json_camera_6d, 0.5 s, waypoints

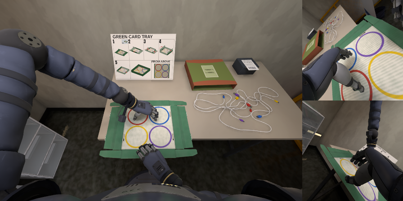R -33 252 551, -37 12 92, -53 -84 -10, 46, tips 15 17 125, 21 77 126, 4 77 125, -12 78 122, -28 79 109. L -32 101 689, 0 58 81, -100 0 -1, 96, tips 15 13 123, 21 -105 124, 4 -106 125, -13 -107 121, -28 -104 102. Base. Head 0 54. Camera 1463, 0 -58 -81
{"right": {"position": [-0.033, 0.252, 0.551], "rotation": [-0.763, 0.528, -0.374, -0.531, -0.841, -0.103], "gripper": 0.046, "thumb": [0.015, 0.017, 0.125], "index": [0.021, 0.077, 0.126], "middle": [0.004, 0.077, 0.125], "ring": [-0.012, 0.078, 0.122], "little": [-0.028, 0.079, 0.109]}, "left": {"position": [-0.032, 0.101, 0.689], "rotation": [0.009, 0.814, -0.580, -1.000, 0.004, -0.009], "gripper": 0.096, "thumb": [0.015, 0.013, 0.123], "index": [0.021, -0.105, 0.124], "middle": [0.004, -0.106, 0.125], "ring": [-0.013, -0.107, 0.121], "little": [-0.028, -0.104, 0.102]}, "base": [0.000, 0.000, 0.000], "head": [0.000, 0.948]}

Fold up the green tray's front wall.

{"right": {"position": [-0.034, 0.279, 0.588], "rotation": [-0.744, 0.543, -0.390, -0.495, -0.839, -0.224], "gripper": 0.046, "thumb": [0.015, 0.017, 0.125], "index": [0.021, 0.077, 0.126], "middle": [0.004, 0.077, 0.125], "ring": [-0.012, 0.077, 0.122], "little": [-0.028, 0.079, 0.109]}, "left": {"position": [-0.035, 0.123, 0.721], "rotation": [0.008, 0.814, -0.581, -1.000, 0.002, -0.011], "gripper": 0.096, "thumb": [0.015, 0.013, 0.123], "index": [0.021, -0.106, 0.124], "middle": [0.004, -0.106, 0.125], "ring": [-0.013, -0.107, 0.122], "little": [-0.028, -0.104, 0.103]}, "base": [0.000, 0.000, 0.000], "head": [0.001, 0.948]}
